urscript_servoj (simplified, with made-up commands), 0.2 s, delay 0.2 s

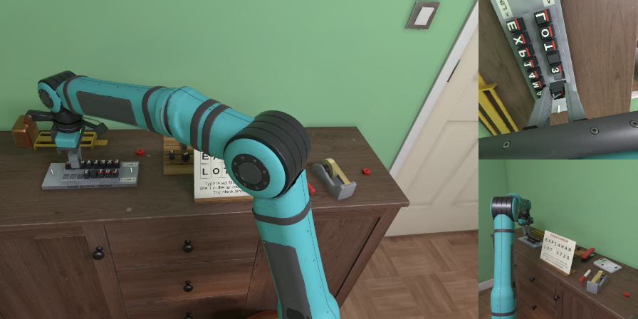R joints -56 17 86 1 71 -39, 493 656 84, 3 8 -100, -99 -9 -4, 21. Camera -249 284 745, 76 -9 -64, -4 -99 9
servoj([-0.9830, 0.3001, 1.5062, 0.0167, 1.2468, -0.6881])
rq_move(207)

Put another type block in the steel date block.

servoj([-0.9839, 0.3066, 1.5266, 0.0194, 1.2176, -0.6914])
rq_move(255)
